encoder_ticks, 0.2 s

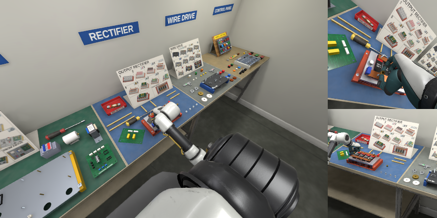R joints -4 19 119 8 -76 18, 421 -318 88, 3 -1 -100, 98 -17 3, 3, tips 18 34 106, 19 58 108, 7 45 63, -10 42 56, -22 42 51. Torso joints 447. Base. Head -40 48. Camera 51 -55 699, 51 -43 -74, -64 -77 0
2002,2261,3399,2134,1180,2257,3,18,34,106,19,58,108,7,45,63,-10,42,56,-22,42,51,447,0,0,2048,1594,2592

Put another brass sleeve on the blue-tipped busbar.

1996,2253,3377,2128,1208,2251,0,18,38,104,20,51,105,7,45,63,-10,42,56,-22,42,51,447,0,0,2048,1594,2592
